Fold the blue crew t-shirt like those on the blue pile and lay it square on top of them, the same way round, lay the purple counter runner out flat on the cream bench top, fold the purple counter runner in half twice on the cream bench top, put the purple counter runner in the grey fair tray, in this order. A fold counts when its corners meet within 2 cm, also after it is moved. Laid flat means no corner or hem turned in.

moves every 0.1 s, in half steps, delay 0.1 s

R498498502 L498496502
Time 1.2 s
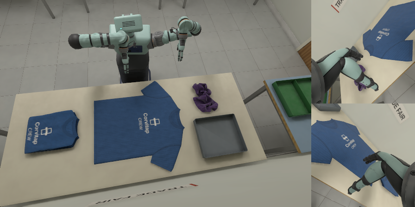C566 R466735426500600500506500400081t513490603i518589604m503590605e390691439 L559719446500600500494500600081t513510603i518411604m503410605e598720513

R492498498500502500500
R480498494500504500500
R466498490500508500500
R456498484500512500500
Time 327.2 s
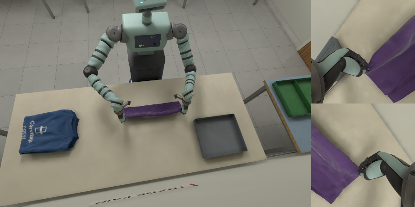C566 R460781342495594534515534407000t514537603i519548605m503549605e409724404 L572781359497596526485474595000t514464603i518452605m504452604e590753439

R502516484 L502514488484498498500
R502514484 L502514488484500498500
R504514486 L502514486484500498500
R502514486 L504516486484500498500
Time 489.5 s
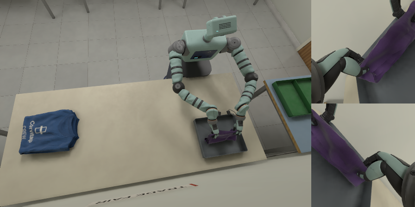C566 R626778311506596474524473407005t513532603i518550605m504550605e561747394 L668778317501596473496527596002t515465603i518450605m503451605e704742417

hold
hold
hold
hold
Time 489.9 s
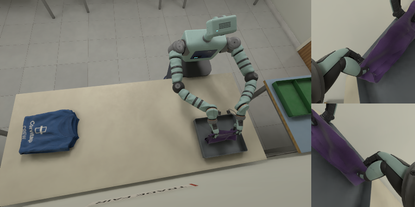C566 R626777312506596473524473407005t513532603i518550605m504550605e561747394 L668777318501596473496527596002t515465603i518450605m503451605e704742417

hold
R500494500498500500500 L500494500498500500500
R500496494496500498500 L500496494496500500500
R502496488494500498500 L502496488494500500500
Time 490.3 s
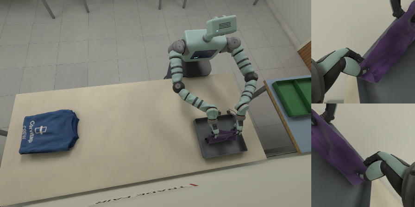C566 R626777311506596473524472407005t513532603i518550605m504550605e561747394 L668777317501596472496528596002t515465603i518450605m503451605e704742417

R502496482494500498500 L504496482494500500500
R504494478492498498500 L504494478492500500500
R504496474490498498500 L504494476490498500500
R502500478492500498500 L504500480490498500500
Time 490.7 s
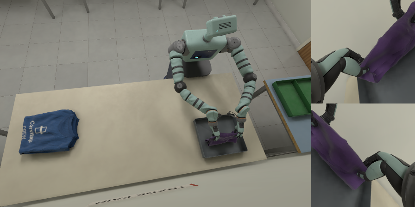C566 R627777305508594467524466409005t514532603i518550605m504550605e566745394 L670777311501594466496534594002t515465603i518450605m503451605e700742416

R502504484494500498500 L502506486
R500512498498500498500 L500514500500500500500
R498518512504500500500 L498520512504500500500
R496518520508500502500 L496518522508500500500
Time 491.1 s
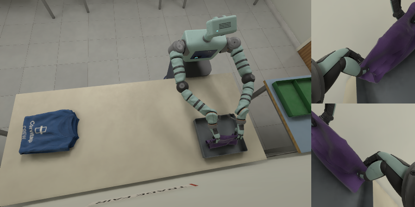C566 R628780303509594466524465409005t514533603i518550605m504550605e568746395 L670781310501594465495535594002t515465603i518450605m503451605e698744415

R494512526510500502500 L496512526510500500500
R494508528510500502500 L496508528512500500500
R496508530512500504500 L496508528512500500500
R496508528512500504500 L496508528512500500500
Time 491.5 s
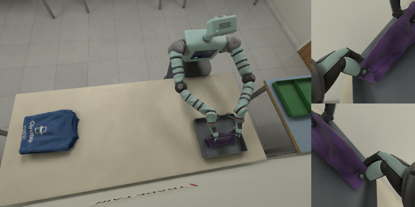C566 R627784309507596474524473407005t514532603i518550605m504550605e565748395 L669784315501596473495527596002t515465603i518450605m503451605e701745417

R496506526512500502500 L496506526514500500500
R494506522512500502500 L496504522514500500500
R494506520512500504500 L496504520512500500500
R496506520512500504500 L496504518512500500500
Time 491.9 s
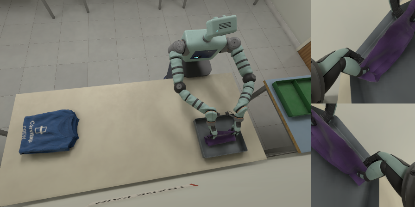C566 R626786313505598482525481405005t514532603i518550605m504550605e564749395 L668786319501598482495518598002t515465603i518450605m503451605e702745417

R498504520512500502500 L498504518512500500500
R498504520512500502500 L498504518512500500500
R498504518512500504500 L498506518512500500500
R496504516512500504500i499486495 L496504516512500502500
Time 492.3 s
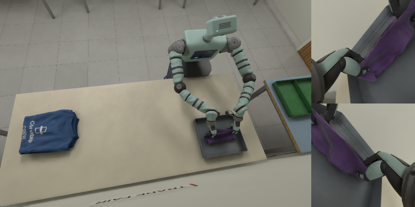C566 R626788317502600492525492404005t514532603i518550605m504549605e565749395 L668788323501600492495508600002t515466603i518450605m503451604e701745417

R496504514512500504500 L496502514514500502500
R498502512512500502500t502518492 L498502512514500500500
R498500512512500502500 L498502512512500500500
R498500510510500502500m500493497 L498500510510500500500
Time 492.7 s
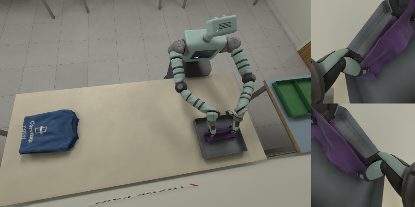C566 R625789319500600501525501403005t514532603i518549605m504549605e567748395 L667789326500600502495498600002t515466603i518451605m503451604e700744416

R498500508508500502500 L500500508508500500500
R496498508506500502500 L500500506506500500500
R498498506504500502500i499486494
R498498504504500502500 L498498504502500500500
